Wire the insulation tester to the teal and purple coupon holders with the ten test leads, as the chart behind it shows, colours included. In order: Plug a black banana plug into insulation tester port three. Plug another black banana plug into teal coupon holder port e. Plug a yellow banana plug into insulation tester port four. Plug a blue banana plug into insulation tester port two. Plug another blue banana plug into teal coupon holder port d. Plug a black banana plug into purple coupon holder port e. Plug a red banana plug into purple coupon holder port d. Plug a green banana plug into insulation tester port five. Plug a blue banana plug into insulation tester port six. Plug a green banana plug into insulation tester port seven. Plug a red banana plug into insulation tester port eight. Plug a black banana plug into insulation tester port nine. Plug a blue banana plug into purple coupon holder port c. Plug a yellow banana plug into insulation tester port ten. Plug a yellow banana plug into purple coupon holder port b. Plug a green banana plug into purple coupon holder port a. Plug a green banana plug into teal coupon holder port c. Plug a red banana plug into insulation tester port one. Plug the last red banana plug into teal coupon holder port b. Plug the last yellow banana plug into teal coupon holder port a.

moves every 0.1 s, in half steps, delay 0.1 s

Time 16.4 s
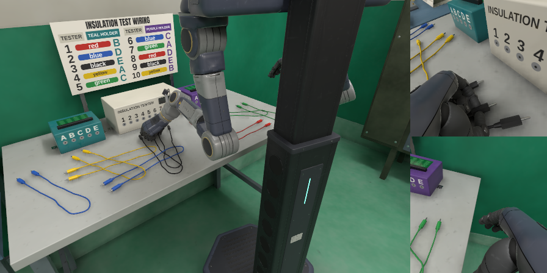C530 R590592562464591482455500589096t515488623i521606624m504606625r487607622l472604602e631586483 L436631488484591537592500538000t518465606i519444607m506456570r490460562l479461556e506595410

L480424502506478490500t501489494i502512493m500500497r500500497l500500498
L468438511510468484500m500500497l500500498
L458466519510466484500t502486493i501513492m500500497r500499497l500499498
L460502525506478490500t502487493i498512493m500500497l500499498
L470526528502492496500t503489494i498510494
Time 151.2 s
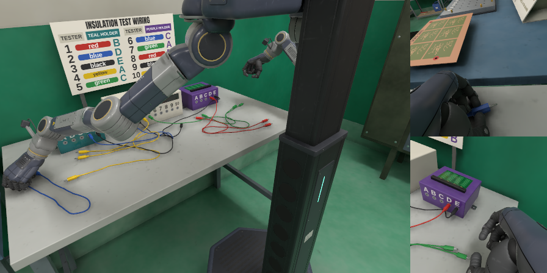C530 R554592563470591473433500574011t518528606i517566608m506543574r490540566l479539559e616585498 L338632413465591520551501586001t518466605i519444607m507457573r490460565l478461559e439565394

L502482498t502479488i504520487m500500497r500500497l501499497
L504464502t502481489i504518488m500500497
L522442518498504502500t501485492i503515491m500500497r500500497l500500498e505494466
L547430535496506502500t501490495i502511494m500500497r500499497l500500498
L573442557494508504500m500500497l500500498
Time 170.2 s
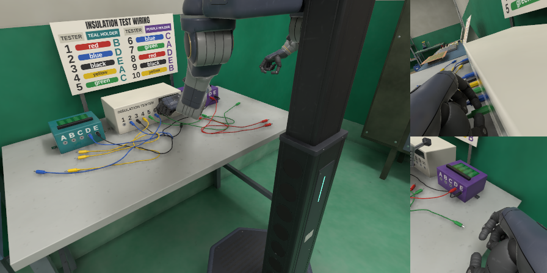C530 R579590568477591466417500555011t518528606i517566608m506543574r490540566l479539559e625576504 L443620520446584510573540555001t516466607i518445611m507454562r490457556l478458551e484581453

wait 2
L502498496
hold
Lt501487493i503515491
Lt499500500i500501500
Lt500502500i500499500
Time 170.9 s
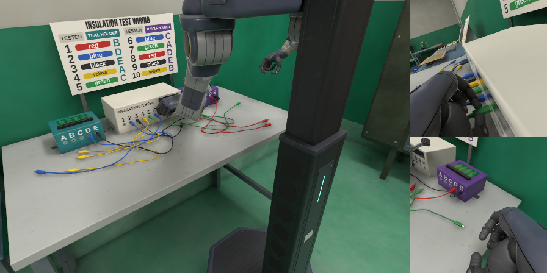C530 R579590568477591466417500555011t518528606i517566608m506543574r490540566l479539559e625576504 L444621520446584511574540554001t517466608i518446611m507454562r490457556l478458551e484582452

Lt500503500i500497500
Lt500504500i500496499
Lt500507499i499490498m500501503r500501502l500501501
Li499489497m500502507r500500504l501503503
Lt500501499i499493498m500502507r500501504l501502505
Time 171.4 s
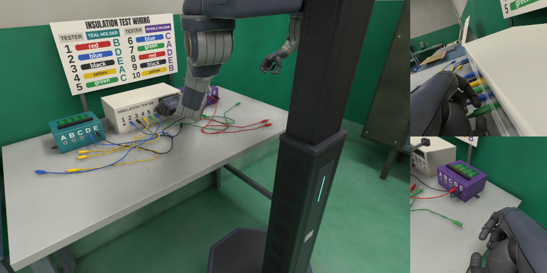C530 R579590568477591466417500555011t518528606i517566608m506543574r490540566l479539559e625576504 L444620520446584511574540554007t517470608i518442611m507454562r490457556l478459551e484582452

Lm499501507r500503504
Li500501500m499500505r500502504
R490502492500504500500e502502494 L504490498m499500504r500502504l500499503
R474506484500510500500 L512474498r500500502
R454514471502520500500 L522460484504502494500r500500502l501500502
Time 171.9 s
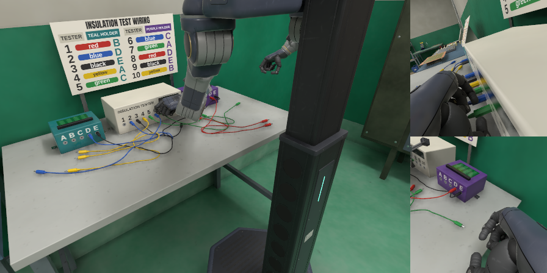C530 R579590567477591466417500556011t518528606i517566608m506543574r490540566l479539559e625576503 L444620520446584511574540554013t517473607i517434608m506457573r490460563l478461556e484582452

R433522461502530500500 L529456462512504484500r500500502l501500501
R421524453500536500500 L525456444516510478500r500500502l501500501
R417524451500536500500 L503464432512526480500l500500501
R417524453500536500500e435548435 L483474428508542486500
R417524453500536500500e425542431 L475478430506550490500l500501501
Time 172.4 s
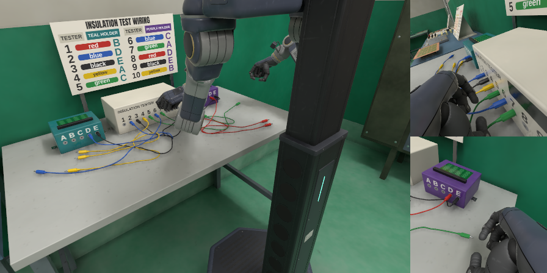C530 R560596558469591474436500577011t518528606i517566608m506543574r490540566l479539559e613589489 L450609510460589524584525548012t517472607i517434608m506457574r490460566l479460559e482590436

R419524455500536500500e407536424 L471480432504550492500
R421526457502536500500e387526414 L471480434502550494500
R423522459502534500500e366512404 L471480436502548494500
R427518461502532500500e370494404 L471482440502544494500
R431526459500532498500e402480404 L471482442500544496500
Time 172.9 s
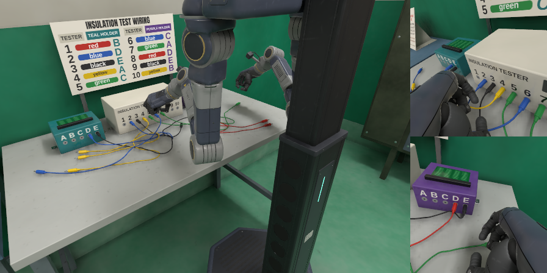C530 R538603547461591487466499594011t518528606i517566608m506543574r490540566l479539559e584598466 L443604492484590540599515505012t517472607i517434608m506457574r490460566l479461560e498598406

R427528457498534498500e422466401 L471482438498548494500
R419530451498538498500 L469480433498552494500
R413532449500540498500 L467478429498556494500
R407532448502542498500e443436411 L465476427498560492500
R403534448502544498500e439428425 L465476427496564492500
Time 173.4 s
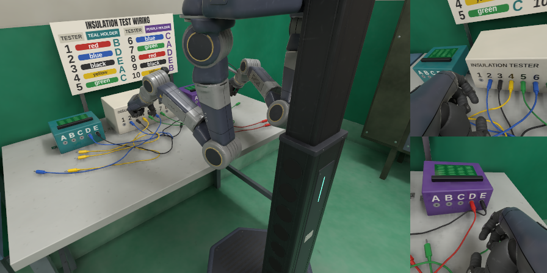C530 R518610536459591498495501600011t518528606i517566608m506543574r490540566l479539559e562587438 L436600477506591541593509465012t517472607i517434608m506457574r490460566l479461560e507597404

R407540450502542498500e437426443 L467476427494564492500
R419544455502536500500e449444469 L469476431494560494500
R452546473502522500500e478478492 L477480444496546496500
R488542492 L489486464496530496500
R506524500 L500492484496516498500
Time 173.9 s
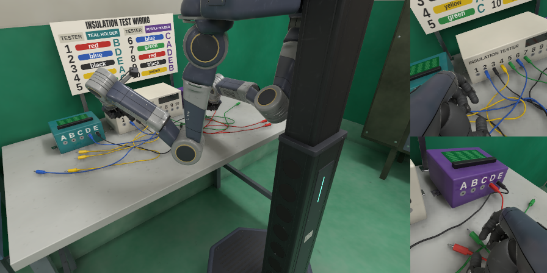C530 R493621524462591513531500595011t518528606i517566608m506543574r490540566l479539559e549572426 L427593456531591526561502421012t517472607i517434608m506457574r490460566l479461560e482596410

hold
R504500500
hold
hold
hold
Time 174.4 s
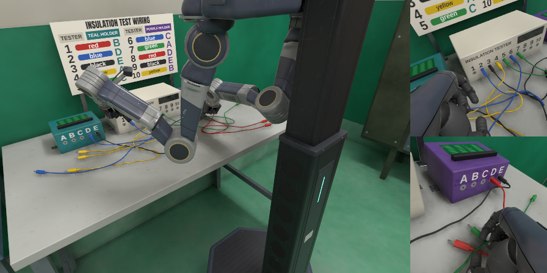C530 R493625523462591514533499594011t518528606i517566608m506543574r490540566l479539559e550573427 L426592453535591521553500415012t517472607i517434608m506457574r490460566l479461560e478595409

R504498502 L506498502
R506498504 L506498504
hold
L504500500
hold
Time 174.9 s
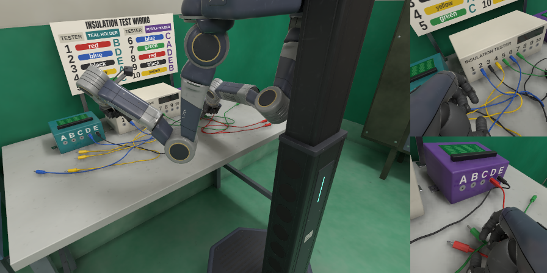C530 R493625524462591514533499594011t518528606i517566608m506543574r490540566l479539559e549573427 L426592453535591521553500415012t517472607i517434608m506457574r490460566l479461560e478595409

hold
R490504504500498502500
R476512508498496502500
R476520510
R482524508500496500500
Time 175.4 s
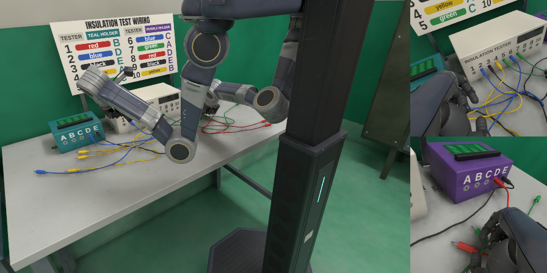C530 R491626525461591513531500595011t518528606i517566608m506543574r490540566l479539559e548573429 L426592453534591521553500415012t517472607i517434608m506457574r490460566l479461560e478595409

R490522504
R500518500
R504518498
hold
hold
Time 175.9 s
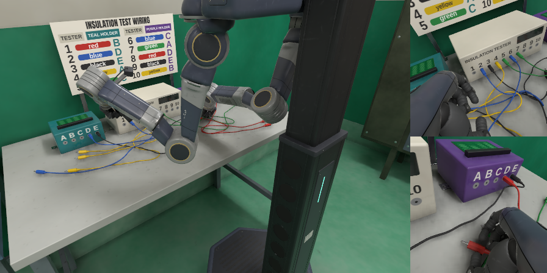C530 R487630526461591514529498596011t518528606i518565607m506543574r490540566l479539559e547575431 L426592453534591522553500415012t517472607i517434608m506457574r490460566l479461560e478595409

Ri499502502
R508514502i499503502
Ri498504503
Rt500504500i499499502
Rt500505500i500497501 L502498502
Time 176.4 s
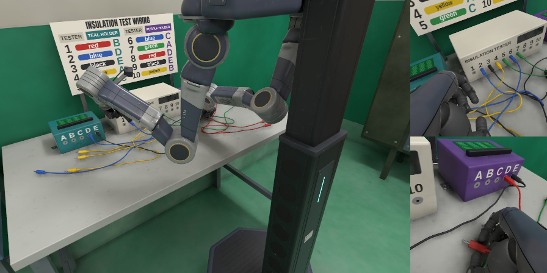C530 R487630526461591514529498596010t518528606i518563606m506543574r490540566l479539559e547575431 L426593453535591521553500415012t517472607i517434608m506457574r490460566l479461560e478595409

Ri500497501
Rt500503500i500496501
Rt500502500i500496500
Rt500502500i501495500
Rt500502498i501496498
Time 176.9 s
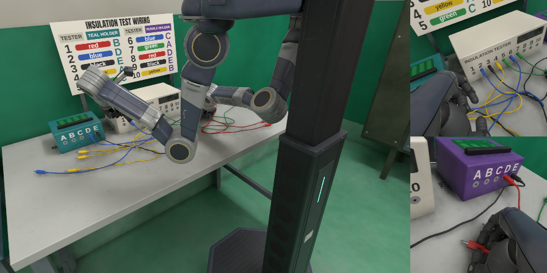C530 R488631526462591513529498596002t518534606i518558608m506543574r490540566l479539559e547575431 L426592453535591521553500415012t517472607i517434608m506457574r490460566l479461560e478595410

Rt501511494i502488493m500500498r500500498l500501499
Rt502520488i504482487m500500497r500500497l500500497
Rt503523486i505479485m500500497l501500497
R504506498m500500497r500500497l501501497
R504492498t503523485m500500497r500500497
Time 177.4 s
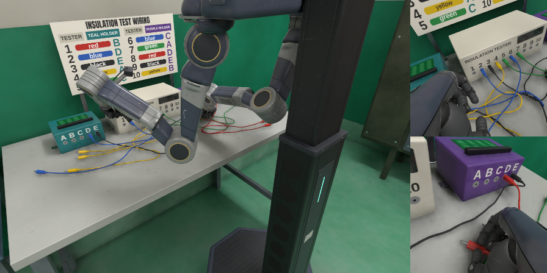C530 R488631526462591513529499596001t518534607i519556608m506543571r490540564l479539557e547575431 L426592453535591521553500415012t517472607i517434608m506457574r490460566l479461560e478595410

R500472496496504502500i505479485m500500497l500500498
R482440488494514504500t502523486i504480486m500500497r500500497l500500498
R462424477488526506500t502519489i504484489m500500497l500500498e454456495
R435440463480544510500t501514492i503487492m500500497r500501497l500501498e446462515
R413466453474560514500t501516490i503485490m500500497r500501497l500501498e437466537
